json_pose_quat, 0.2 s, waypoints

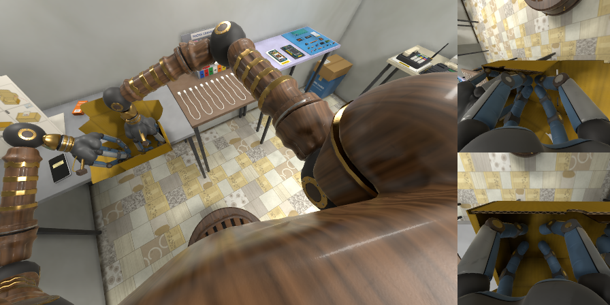R 638 129 838, -1 -1 -100, 66 75 -2, 38, tips 0 -30 176, 29 0 176, 0 28 176, -29 0 176. L 599 251 876, -7 -58 -81, -64 65 -41, 12, tips 0 16 179, 15 -1 178, 0 -16 179, -16 0 179. Base. Head -26 61. Camera 93 -26 1496, 43 -22 -87, -44 -90 0
{"right": {"position": [0.638, 0.129, 0.838], "rotation": [0.002, -0.353, -0.935, 0.008], "gripper": 0.038, "thumb": [0.000, -0.030, 0.176], "index": [0.029, 0.000, 0.176], "middle": [0.000, 0.028, 0.176], "ring": [-0.029, 0.000, 0.176]}, "left": {"position": [0.599, 0.251, 0.876], "rotation": [0.133, 0.313, -0.899, 0.275], "gripper": 0.012, "thumb": [0.000, 0.016, 0.179], "index": [0.015, -0.001, 0.178], "middle": [0.000, -0.016, 0.179], "ring": [-0.016, 0.000, 0.179]}, "base": [0.000, 0.000, 0.000], "head": [-0.460, 1.062]}

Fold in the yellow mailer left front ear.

{"right": {"position": [0.638, 0.127, 0.827], "rotation": [0.001, -0.350, -0.937, -0.001], "gripper": 0.047, "thumb": [0.000, -0.033, 0.178], "index": [0.033, 0.000, 0.178], "middle": [0.000, 0.033, 0.178], "ring": [-0.033, 0.000, 0.178]}, "left": {"position": [0.600, 0.251, 0.876], "rotation": [0.133, 0.314, -0.898, 0.277], "thumb": [0.000, 0.016, 0.178], "index": [0.018, -0.001, 0.180]}}
